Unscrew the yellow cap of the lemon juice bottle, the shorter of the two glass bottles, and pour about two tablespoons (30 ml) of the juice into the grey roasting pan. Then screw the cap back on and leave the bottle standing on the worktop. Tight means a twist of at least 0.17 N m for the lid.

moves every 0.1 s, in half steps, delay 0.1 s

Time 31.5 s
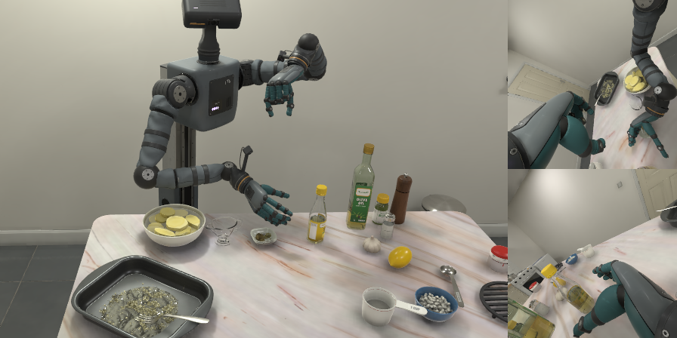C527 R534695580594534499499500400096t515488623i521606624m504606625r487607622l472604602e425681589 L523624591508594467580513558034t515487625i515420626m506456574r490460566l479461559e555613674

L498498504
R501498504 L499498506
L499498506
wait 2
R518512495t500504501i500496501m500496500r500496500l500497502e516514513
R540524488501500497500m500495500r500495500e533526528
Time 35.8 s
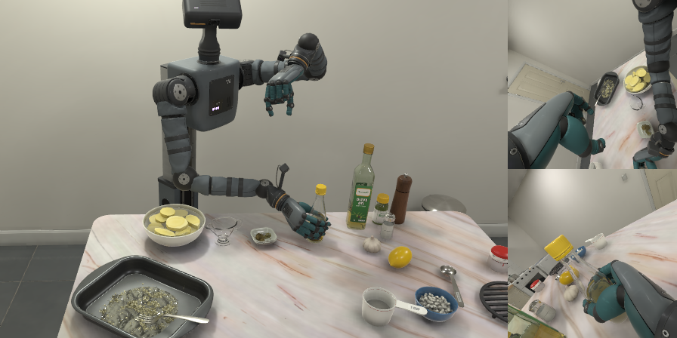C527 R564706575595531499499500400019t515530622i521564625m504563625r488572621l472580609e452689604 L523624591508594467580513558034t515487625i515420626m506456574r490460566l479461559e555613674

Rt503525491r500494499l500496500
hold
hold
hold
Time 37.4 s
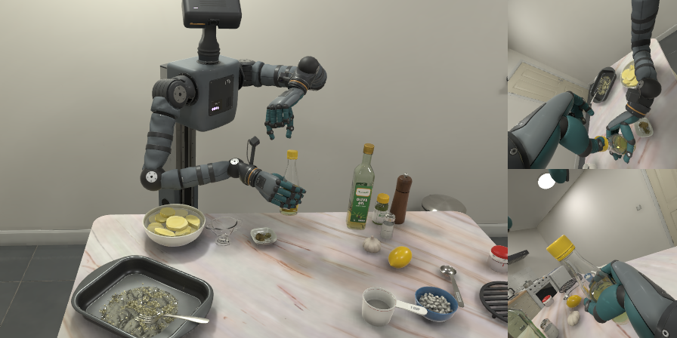C527 R540679572596527497505473404013t515531622i520561623m504557622r488567621l472577609e428683592 L524640585508594467580513558030t515484624i515423625m506456575r490460566l479461560e556622672

R478504500492498498500
hold
R499498503
hold
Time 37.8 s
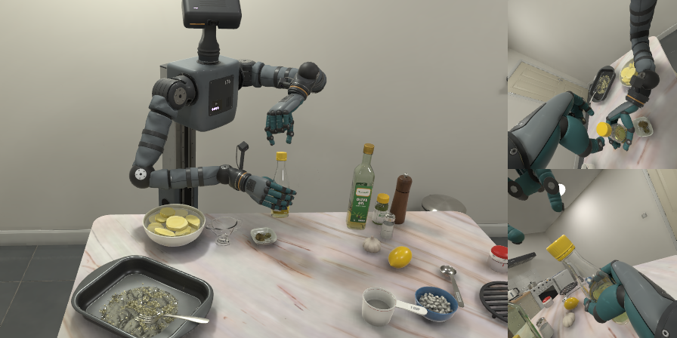C527 R535680571597525498507467406013t515531622i520561623m504557622r488567621l472577609e421682593 L525643584508594467580513558030t515484624i515423625m506456575r490460566l479461560e556623672

hold
Rt503524492r500497500l501496500
L498508501t500497500i500502500
L499520496t500491499i500508499m500500498r500500499l500500499
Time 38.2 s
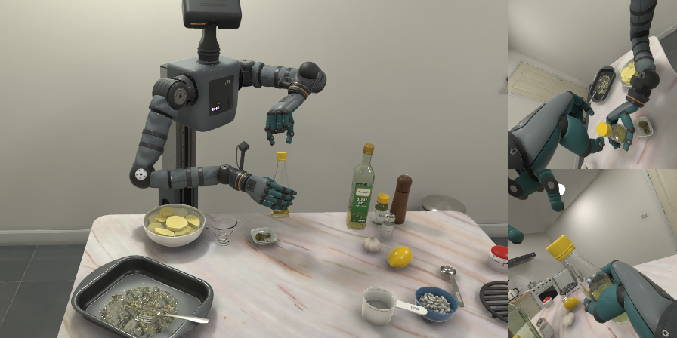C527 R535680571597525498506467406013t515531622i520561623m504557622r488567621l472577609e421682593 L525643584508594467580513558030t515484624i515423625m506456575r490460566l479461560e556623672

L502528492t500497500i500503500m500500499r499500500
Rr500497499 L502528492t500501500i500499500m500501500r499500500l501500500
R499498503498500501500 L501526494m500500501r500500501
L499522496
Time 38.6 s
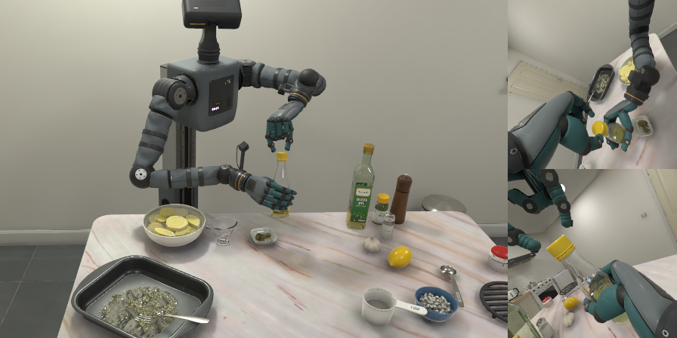C527 R535680571597525498506467406013t515531622i520561623m504557622r487566621l472576609e421682593 L525649582508594467580513558023t515480624i515426625m506457573r490460566l479461559e556626670

L499514498
hold
L499500503
Lt500497500i499502500
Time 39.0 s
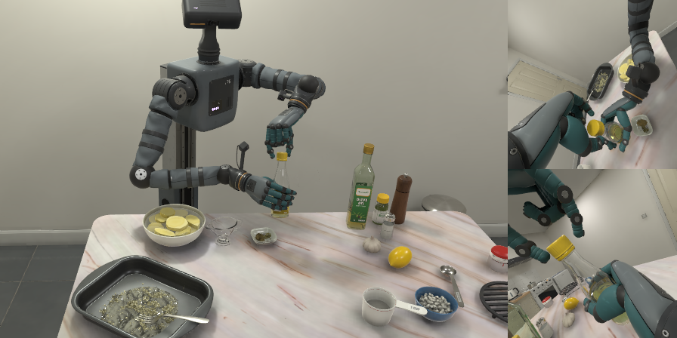C527 R535680571597526498507466406013t515531622i520561623m504557622r487566621l472576609e421682593 L525652581508594467580513558027t515482624i515424625m506456574r490460566l479461560e555628670

Lt500491500i499508500
Rt502524492i500487496 Lt500488500i500511500
Lt500492500i501512500
Lt500498499i500503499r500500499
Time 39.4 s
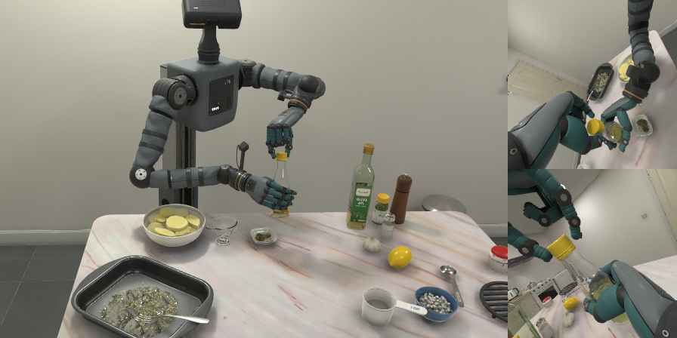C527 R535680571597525498506467406013t516531622i520561623m504557622r487566621l472576609e421682593 L525652580508594467580513558018t515476625i515430625m506456574r490460566l479461560e555628670

Lt501487496i502511496m500500498r500500498l500500498
Lt503473491i504522491m500500497r500500497l500500497
Lt504466486i505529487m500500497r500500497
Lt503467487m500500497r500500497l501500497
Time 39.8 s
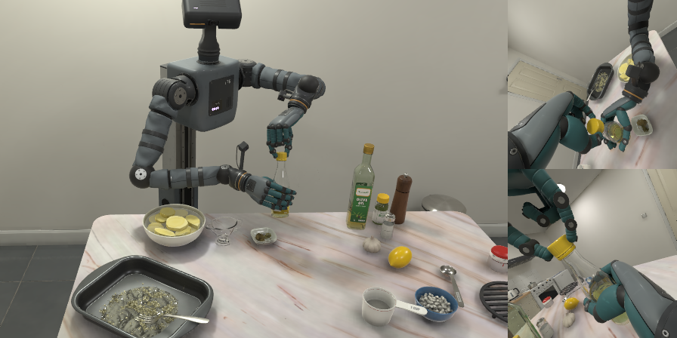C527 R535680571597525498507467406013t516531622i520561623m504557622r487566621l472576609e421682593 L525652580509594467580513558014t515475624i516435625m506456572r490460565l479461558e555628670

Rt501523493i501488497r500496499 Lt503467487i504530487m500500497r500500497
Lm500500497r500500497l501499498
Lm500500497r500500497l500500498
Lm500500497l500500498
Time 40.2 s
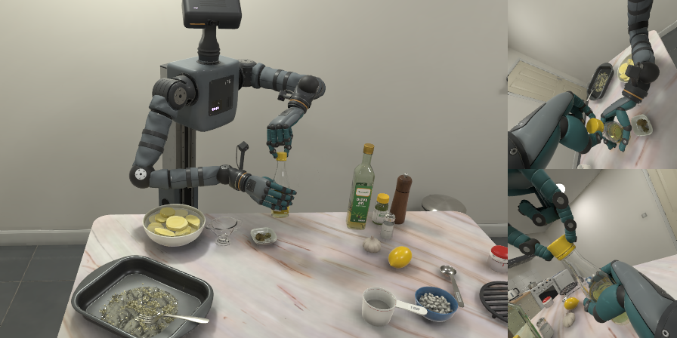C527 R535680571597525498507467406013t516530622i521561623m504557622r487565621l472576609e421682593 L525652580508594467580513558013t516474624i516435624m506456569r490460561l479461555e555628670

L498498504498498501500m500500497r500499497l500500498
L498498504498490504500
L499498503497480507500m500500497l500499499
L501498504496468512500e510494519
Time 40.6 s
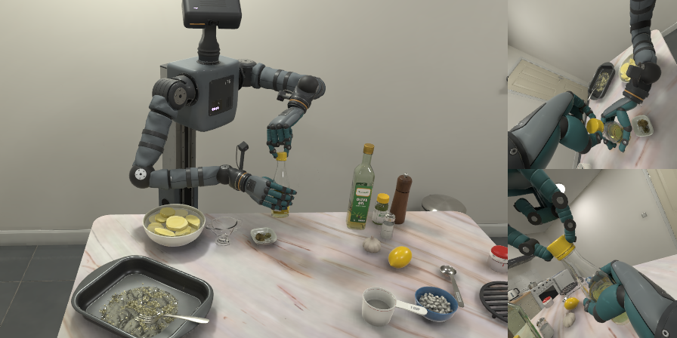C527 R535680571597525498507467406013t516530622i521561624m504557622r487565621l472576609e421682593 L525652580508594467578515561013t515474624i516435624m506456565r490460558l479460553e556629671

L501498504496458515500m500499498r499499499l500499499
R499498506 L499496503496454515500t507466486l500499499
L499496503496454515500
Ri499488497m500498499r501496498 L499498503494454516500t513466487r500499499l500499499
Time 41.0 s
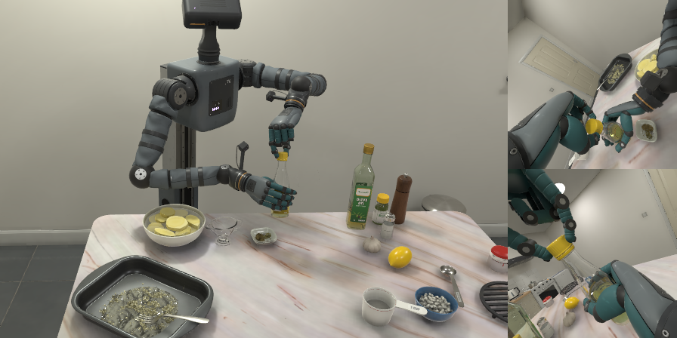C527 R535680572597525498507467406013t516531622i521561624m504556622r487565621l472576609e421682592 L526652581509594467555523580012t508473623i517436624m506455563r490459557l478459551e558627675

L501498502495454518500
L499498503497454517500t519466487i503527488r500498499
L499498503497454517500
L499498503497462514500t520466486i503527488
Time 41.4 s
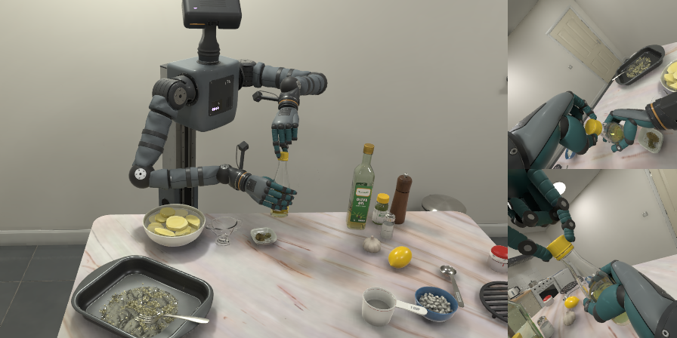C527 R535680572597526499508467406013t516531622i521562624m504556622r488564620l472576609e421682592 L525652581509594467523531592012t505473623i517437624m506455563r490458556l478458551e559627677

L499498503497472509500
L498498504498484504500t505466486
hold
Lt500468487
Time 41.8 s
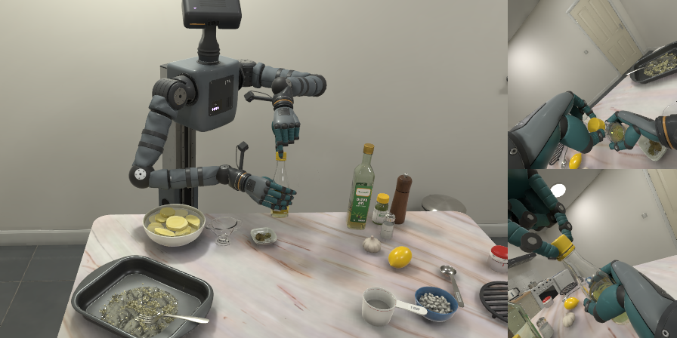C527 R535680571597525498507466406013t515530622i521561624m504556622r488565620l473576609e421682593 L526652580509594467500534594013t522473624i517435625m506455563r490457556l478458551e558628675

hold
L498500504499498503500t500470489i503528488
L496500505498482508500t500473491i502525490
L496500505497462514500t500476492i502522492
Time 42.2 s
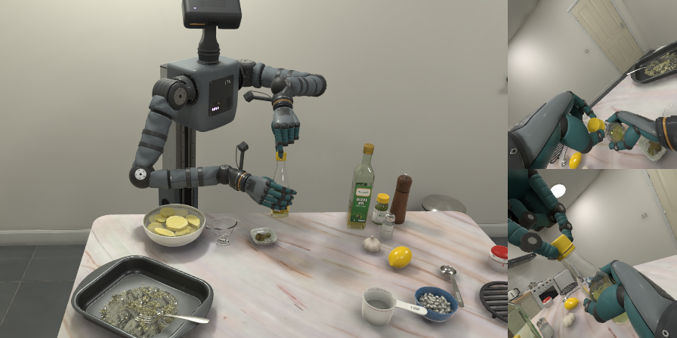C527 R535680572597525498507467406013t515530622i521561624m504556622r488565620l473576609e421682593 L526652580509594467498534594013t520473624i517435625m506455563r490457556l478458551e558628675

L495500503494442521500t501477493i503520493
L495500503493426526500t501478493i503519493
L496500505492420527500t502479494e466498441
Rt503523493i500489497m500499499 L498500504492418527500t502481494i503519494
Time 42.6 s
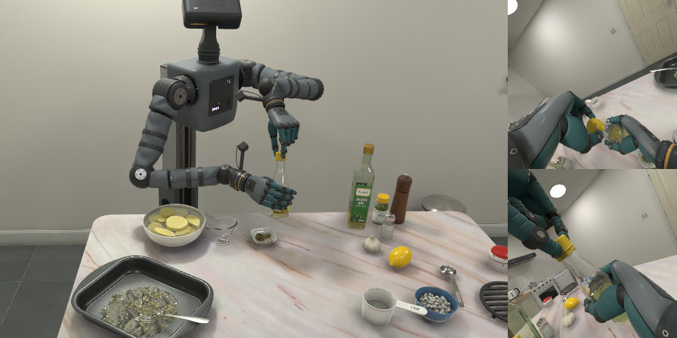C527 R535680572597525498507466406013t514530622i521561624m504556622r488565620l473576609e421682593 L525652581508594467456533583013t517473624i515434625m506455563r490457556l478458551e554630667

L498500504493418529500i503519494e452486438
L498500504493420529500t502483495e453462447
L499500506493420529500i503519494e450440454
L499502506494420528500e446442459
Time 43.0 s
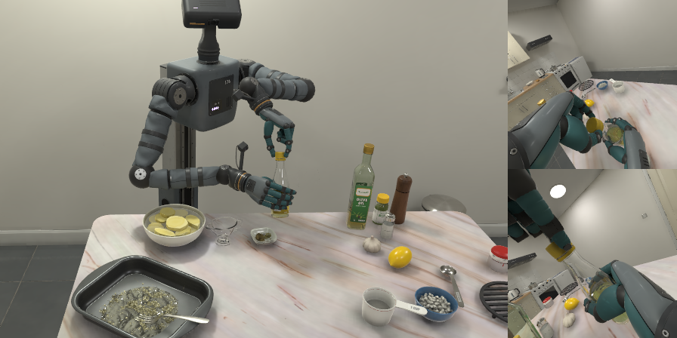C527 R535680572597525498507466406013t514530622i521561624m504556622r488565620l473577609e421682593 L525652580508594466411522539013t517472624i515433625m506455563r490457556l478458551e544625655

L499500506496434522500e453456469
L498500504497452517500t501488497i502514496e464470478
L499500506498472511500t501496499i501505499
Lt500501500i500499500
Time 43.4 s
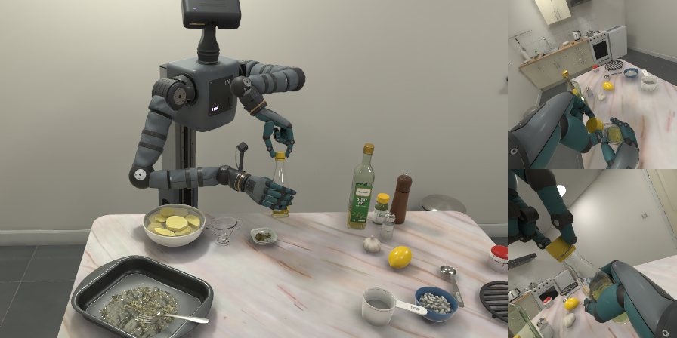C527 R535680572597525498506466406013t514530622i521561624m504556622r488565620l473577609e421683593 L525652580509594466401506491013t517472624i515432625m506455563r490457556l478458551e535615648

Rt504523493i500490498l499497500 Lt500502500
Lt500503500i500499500
Lt500503500
Lt500506500i500497499m500500502r500501501l500501501
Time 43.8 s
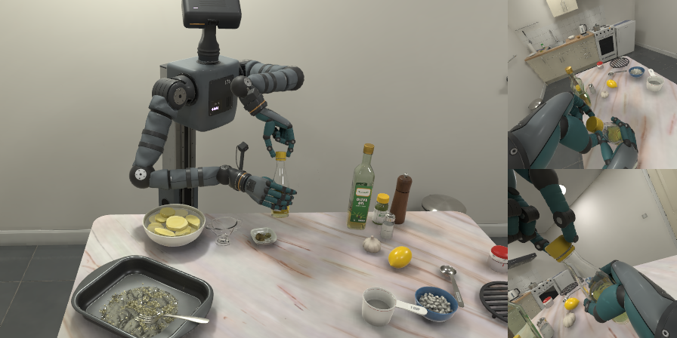C527 R535680572597525498507466406014t515530622i521562624m504556622r488565620l472577609e421683593 L525652581508594466401504487016t517473624i515429626m506455563r490457556l478458551e534615648

Lt499507501i500496500m500501506r500501502
Li500496500m500502507r500502506l500501504
Lm500501507r500501504l501503505
Rt504523493i499488497r500496498 L501498504501504497500m500500506r500501507l501501506
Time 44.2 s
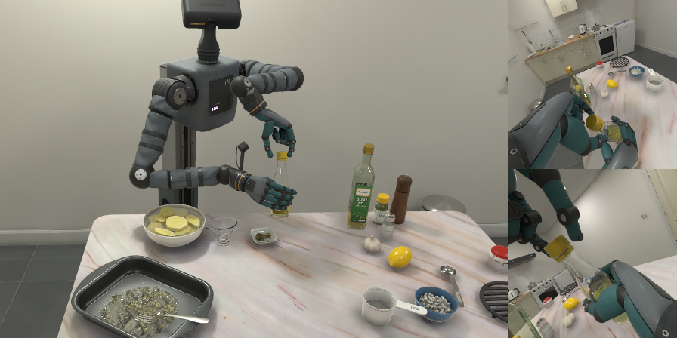C527 R535680572597525498506466406014t515530622i521562624m504556622r488565620l472577609e421683593 L525652581508594467401504487025t516480624i515424626m506457568r490458558l478459552e534615647

L499498503502520492500t499501500r500501505l501500503e509476513
L499498503502542484500i500501500r500502503l500499503
L501498504504566478500m500500501r500500502l500500502e538476539
L501498504507582471500i500502500r500500501
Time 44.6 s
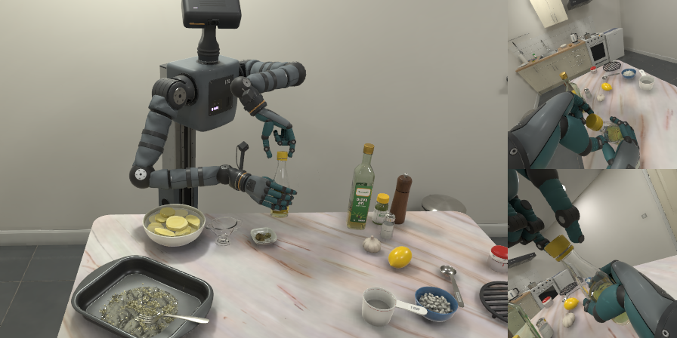C527 R535680571597525498506466406014t516530622i521562624m504556622r488565620l472576609e421682593 L525652580509594466401511503027t515482624i515423626m506457574r490460565l479460558e537611650

L499498506508588468500
L499500506508588468500
Rr500497499l501497500 L499500503508588468500
L499500503508590468500
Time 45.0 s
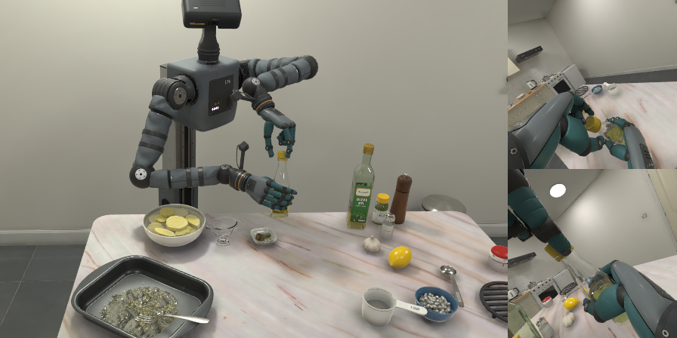C527 R535680572597525498507466406014t516530622i521562624m504556622r488565620l472576609e421682593 L525652581509594467428529563026t515482624i515424626m506457574r490460566l478461559e548609663

L499498503508588468500
L499498506507584471500
L501498504506570477500e510486534
L501498502504556481500
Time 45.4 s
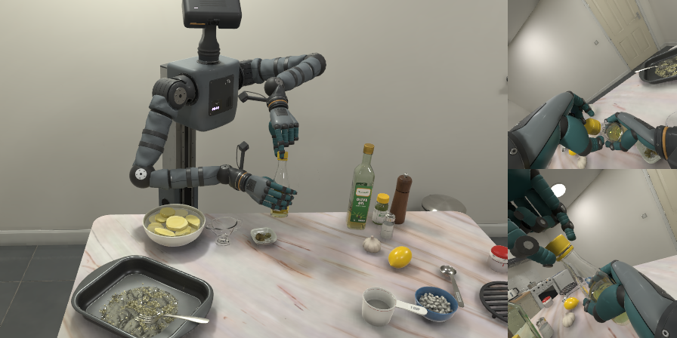C527 R535680572597526498507466406014t516530622i521562624m504556622r487565620l472576609e421682593 L525653581509594467492533594026t515482624i515424626m506457574r490460566l478461559e556609676

L499498503505552482500
L499498503503550483500
L501496502503548483500
Rt502523493m501500500 L499498503503546483500e510552486
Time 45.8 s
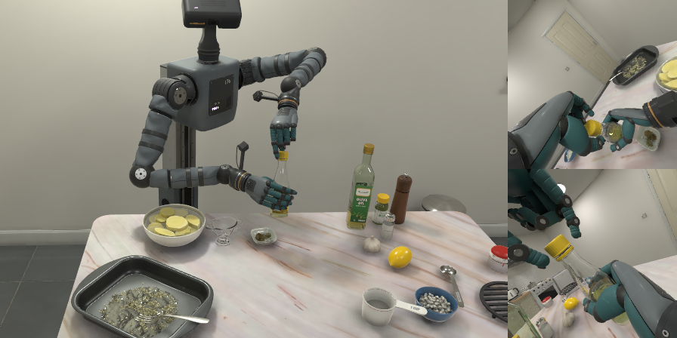C527 R535680572597525498507466406014t516530622i521562624m504556622r487565620l472576609e421682593 L525652581509594467535528589026t515482624i515424626m506457574r490460566l478461559e556606679

L498500504503548483500e510572479
L501502504505548482500e502566470
L498500504504550481500
L496498505503538486500t500498500i500503500
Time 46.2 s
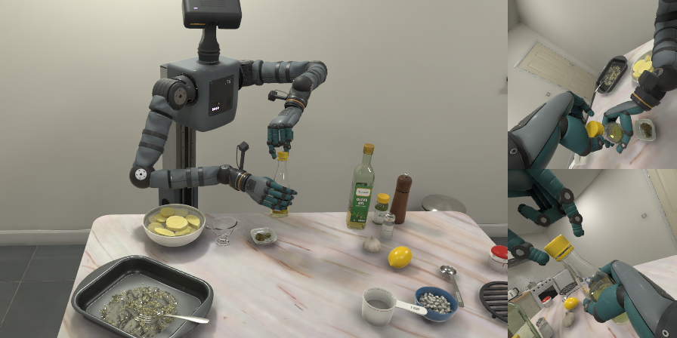C527 R535680572597526498507466406014t516530622i521562624m505556622r487565620l472576609e421682593 L525652581509594467568519571026t515482624i515424626m506457574r490460566l478461559e557618675

L499496506500518493500t501492499i501508499m500500499r500500499l501500499
Lt501486498i502514498m500500497r500500497l501500497
Lt500499500i500499500m500500501r500500501l500500501
L498498504t499503500r500500501
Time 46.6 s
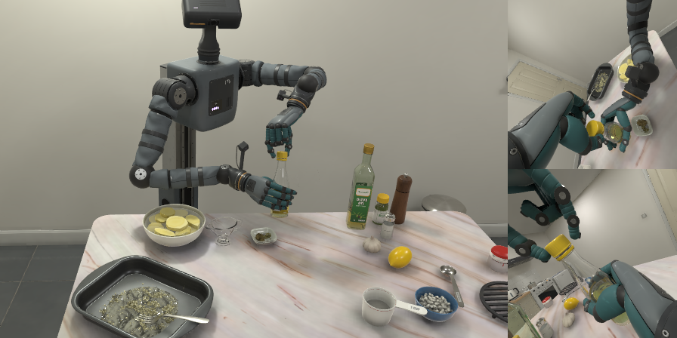C527 R535680571597525498506467406014t516530622i521562624m505556622r487565620l472576609e421682593 L525652581509594467580513558018t516477624i516432625m506457573r490460565l479461558e556620672

Lt499498500i499500500m500500502l500500502
L498498504500500500500t500488498i501513498m500500498r500499498l501500498
Lt501480496i502520495m500500497r500500497
L499498503t501480495i502517495m500500497r500500497l501500497
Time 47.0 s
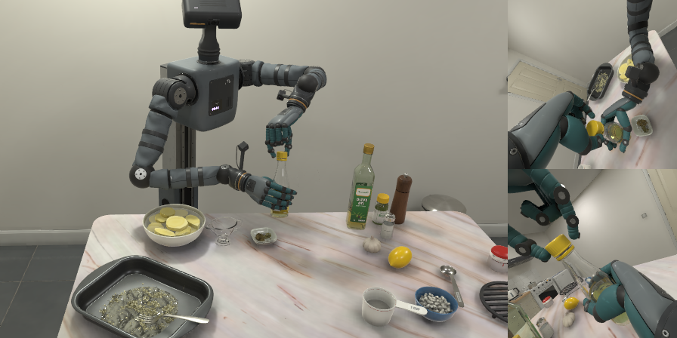C527 R535680571597525498507467406014t516530622i521562624m505556622r487565620l473575609e421682593 L525652581509594467580513558017t515477624i516433625m506457574r490460565l479461559e556620672

Lt501479494i502516495m500500497r500500497l501500497
Li502515495m500500497r500500497
Lm500500497r500500497l500500498
Lm500500497r500500497l500500498
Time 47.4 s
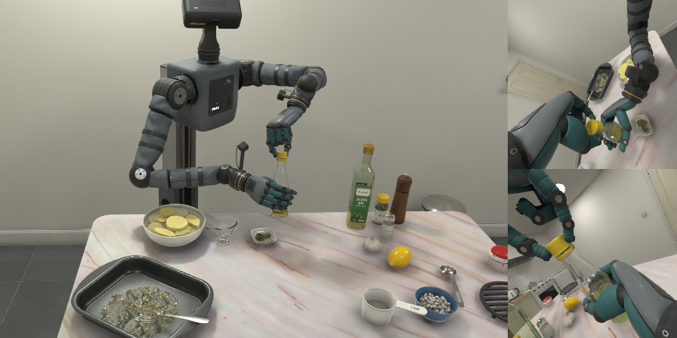C527 R535680571597525498507467406014t516530622i521562625m505556622r487565620l472575609e421682593 L525652581509594467580513558013t515475624i515437624m507457570r490460561l479461555e556620672

Lm500500497l500500498
Lm500500497r500499497l500499498
hold
L498498504498490504500t503471490i504524490m500499498l500499499
L499498503497472509500t503467487i505528487r499499499l500499499
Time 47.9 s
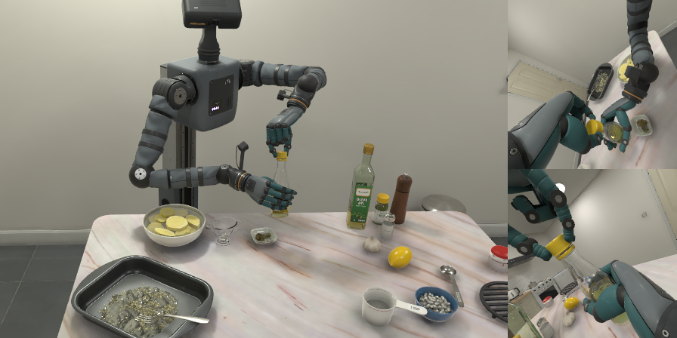C527 R535680571597525498507467406014t516530622i521562625m505556622r487565620l472575609e421682593 L525652581509594467580514559013t515475624i515437624m507457565r490459557l479460552e556620672

L502498503496458515500t504465487i506530487m500499498e508476526
L501498504495450518500m500499499r499499499l500499499
L501498504495446518500m500499499r500498499
L499500503496446519500t504465486i506530486e494458513
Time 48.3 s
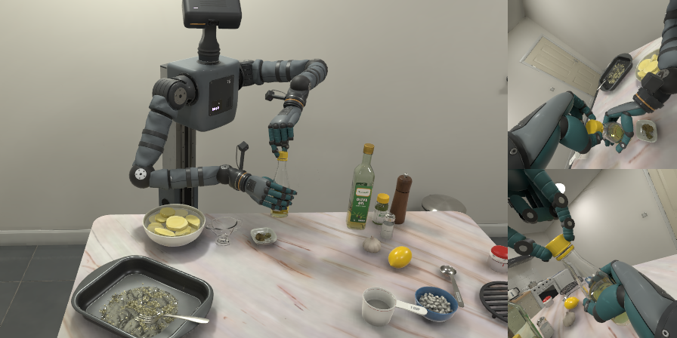C527 R535680572597525498507467406014t516530622i521562625m505556622r487565620l472575609e421682593 L525652581509594467554523581013t515474624i515437625m507455563r490458556l478458551e557615677

L498500504496448519500
L498500504496450519500
L498500504494444521500
L499500503494432523500
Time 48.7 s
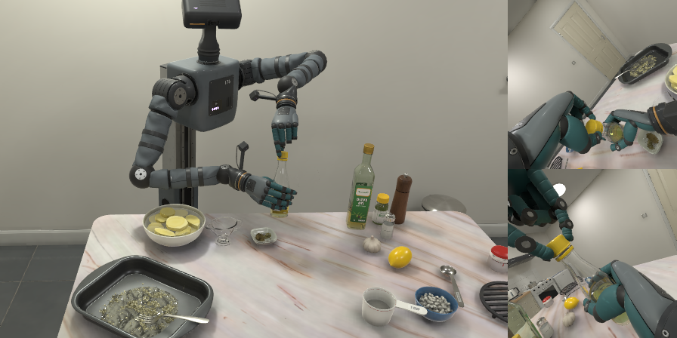C527 R535680572597526498507467406014t515530622i521562624m505556622r487565620l472576609e421682593 L525652581509594467515531594013t514473624i515437625m507455563r490457556l478458551e556608679

L499498503492424527500
L499498503490422528500
L499500503493422529500e471500445
L499500503493420529500
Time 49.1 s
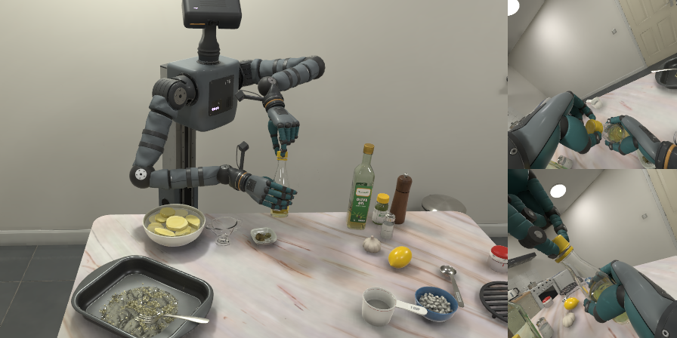C527 R535680572597525498507466406014t514530622i521562624m505556622r487565620l473576609e421682593 L525652581509594466456534583012t513473624i515436625m507455563r490457556l478458551e554611672

L499500503493420529500
L499500506493422529500t507467487e455504439
L499502506494422528500e451498444
L499502506494420528500e445488450
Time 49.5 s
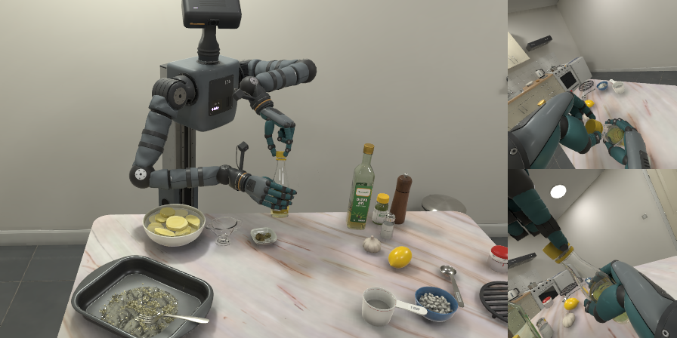C527 R535680572597525497506466406014t514530622i521561624m505556622r487566620l473577609e421682593 L525652581508594466411522539012t514473624i515436625m507455563r490457556l478458551e545611659

L499502506495428525500e448488458
Rt506524493i500489497m500499500r501495498l500497500 L497500507496442519500e457486471
L497500507497462514500
L497496507498482508500
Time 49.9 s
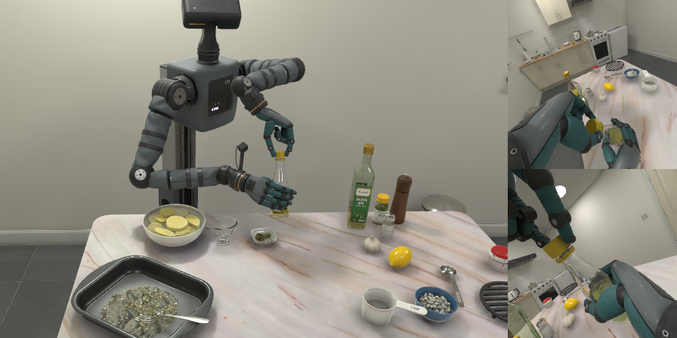C527 R535680572597524498506466406014t514530623i521561624m505556622r488566620l473577609e421683593 L525652581510594466401507491012t517473624i515436625m507455563r490457556l478458551e535608650

R502498503 L497494507
L497492507
Ri499490498m500498499l499497500 L497494507t501468487i506532485
L496496505
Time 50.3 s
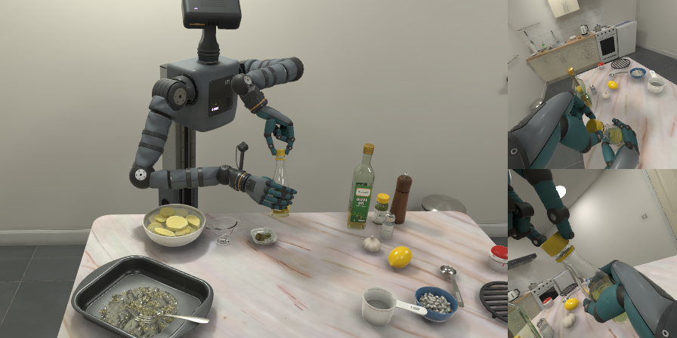C527 R535680572597524498506466406014t515530623i522561624m505556622r488566620l473577609e421683593 L526650581509594466401505486012t517473624i515436625m507455563r490457556l478458551e533608649

hold
hold
Ri499488496l499497500
L496496505
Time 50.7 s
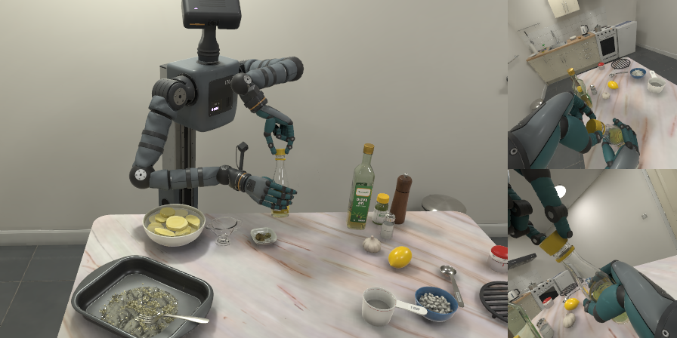C527 R535680572597524498506466406014t515530623i522562625m505556622r488566620l473577609e421683593 L525650581509594466401505486012t516473624i516436625m507455563r490457556l478458551e533607649

L496488508e498484504
Ri499491498 L495482511e496474508
L496478512e497474509
R488500496502502506500 L498480511e498482508
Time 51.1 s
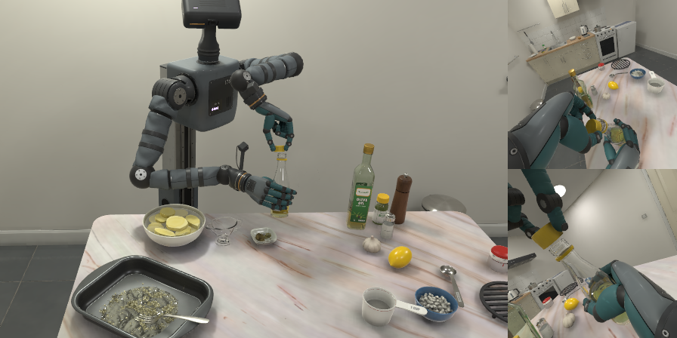C527 R535681572597525498506466406013t516530623i521562624m505555622r488565620l472576609e421683593 L525647583509594466401505486012t515473624i516436625m507455563r490457556l478458551e533604650

R465500480503508508500i500488497m500498499l500497500 L499484510
R442502464504514509500 L499490506
R427502455504516509500e447462482
R420506448503518512500e445454479
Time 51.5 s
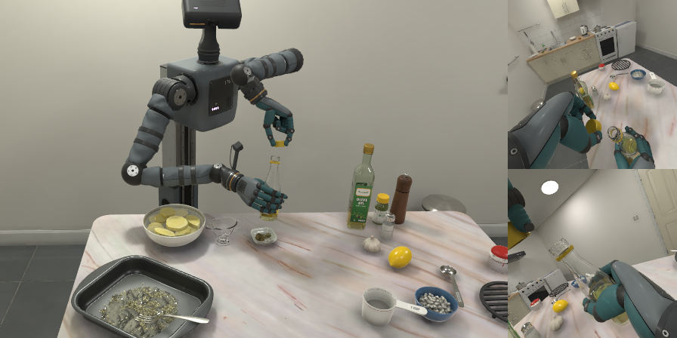C527 R526681565595530491501469405013t516530623i521562625m505555621r488565620l472576609e416679591 L525645583509594467401504486012t515473624i516436625m507455563r490457556l478458551e533601651

R422510441503520512500e449452481
R424512440503520512500e455448482
R424510440503518512500e456452491
R422508441505518511500e457466507
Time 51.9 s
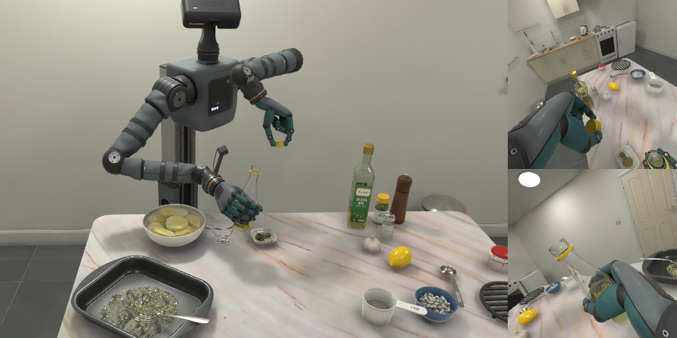C527 R508684551590539479490471405013t516530623i521562625m505555621r488565620l472576609e403668587 L525645583509594467401504486012t515473624i516436625m507455563r490457556l478458551e533601651

R419506443505520511500e457478522
R416504445503520512500e461486531 L499498506
R414500449503520512500e462482530
R410498452503522512500t502523493m500498499r500497499e463466517
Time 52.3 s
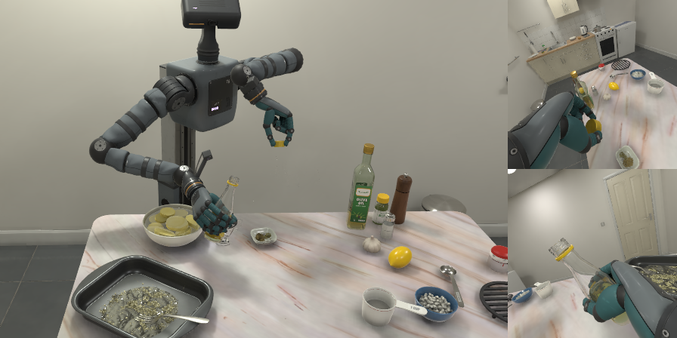C527 R490686537582547468479474406013t516530623i521562625m505555621r488565620l472576609e393662592 L525645584509594467401504486012t515473624i516436625m507455563r490457556l478458551e533601652

R410494454504522514500e467466515 Lt505468487
R411494453504520514500e471476522
R414498449503520512500e481488522
R416502445503522512500e488496518
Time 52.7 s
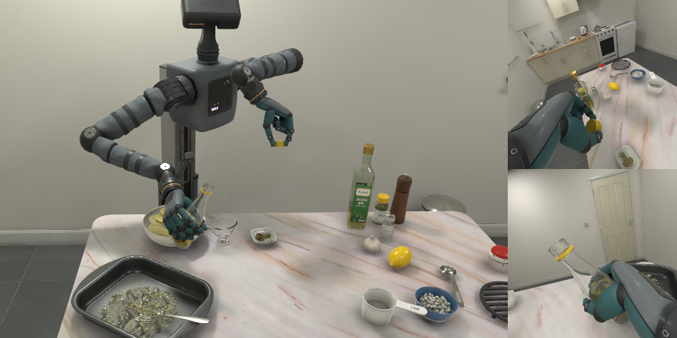C527 R470686525572556458467474409013t516530623i521562625m505555621r488565620l472576609e385656597 L525645583509594467401504486012t516473624i516436625m507455563r490457556l478458551e533601652

R416504445504522514500e492490506
R416504445504520514500e494490502
R417504447504520514500e496490498
R417504447504520514500e502498496
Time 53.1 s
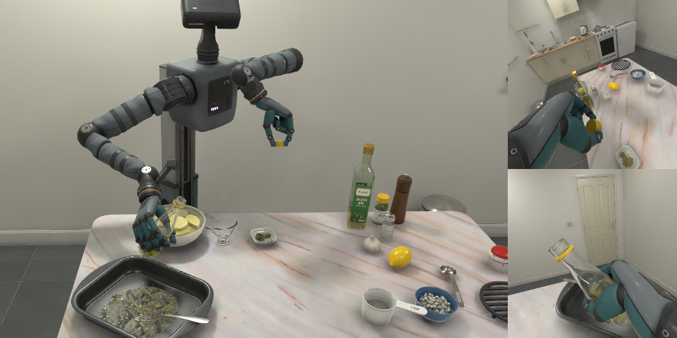C527 R451688512559564450456474414013t516530623i521562625m505555621r488565620l472576609e383654600 L525645583509594467401504486012t516473624i516436625m507455563r490457556l478458551e533601652

R417504447504520517500e505498489
R416506450506520520500e506496484
R416510453507518524500e508488476
R427512462504514528500t502523493m500498498l501497500e508486476
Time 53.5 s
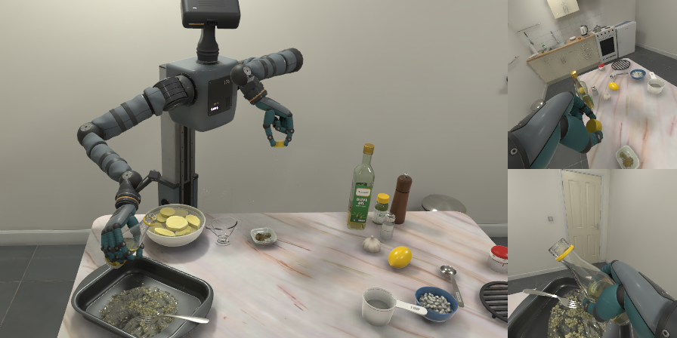C527 R431691499542573446447471420013t516530623i521562625m505555621r488565620l472576609e383654599 L525645583509594467401504486012t516473624i516436625m507455563r490457556l478458551e533601652

R445514482505510533500e509496482
R463518498507506536500
R473518506507502536500
R477516508507500536500
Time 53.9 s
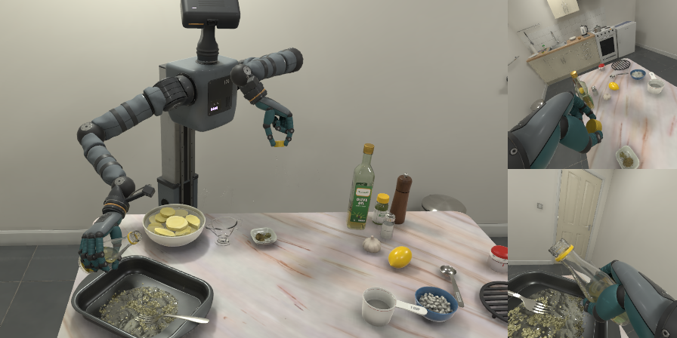C527 R419695495519583447451461422013t516530623i521562625m505555621r488565620l473576609e384652595 L525645583509594467401504486012t516473624i516436625m507455563r490457556l478458551e533601652

R479516509507500536500e508492483
R481512508508500533500e511500483
R484506506507500532500
R488504508507500529500
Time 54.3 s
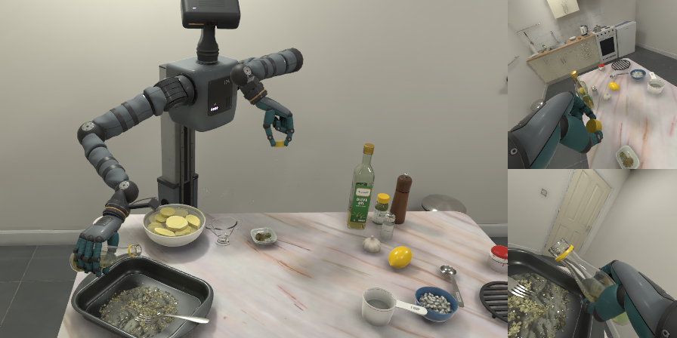C527 R414699496496588452462454419013t516530623i521562625m505555621r488565620l473576609e386650593 L525645583509594467401504486012t516473624i516436625m507455563r490457556l478458551e533601652

R491502508505500526500
R492500506504500521500
R495498503504500517500
R496498505503500512500
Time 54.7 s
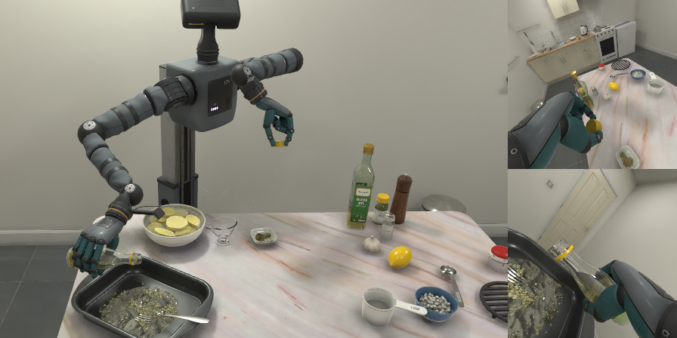C527 R411701496480587455471451418013t516530623i521562625m505555621r488565620l473576609e387648589 L525645583509594467401504486012t516473624i516436625m507455563r490457556l478458551e533601652

hold
hold
Lt502468487
hold
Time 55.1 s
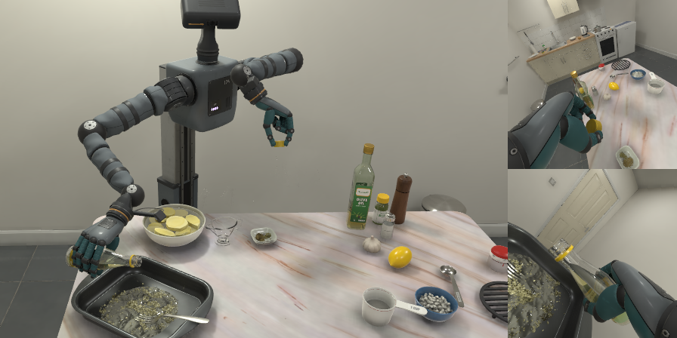C527 R411701496476587456473451417013t516530623i521562625m505555621r488565620l473576609e388647588 L525645583509594467401504486012t516473624i516436625m507455563r490457556l478458551e533601652

hold
hold
R502496506
hold
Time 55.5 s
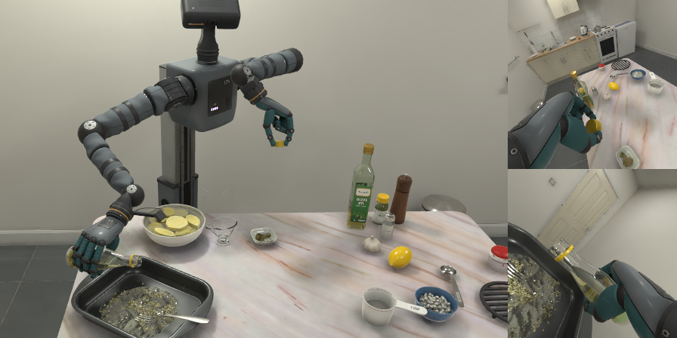C527 R411701496476587456473451417013t516530623i521562625m505555621r488565620l473576609e388647588 L525645583509594467401504486012t515473624i516436625m507455563r490457556l478458551e533601652

hold
hold
hold
hold
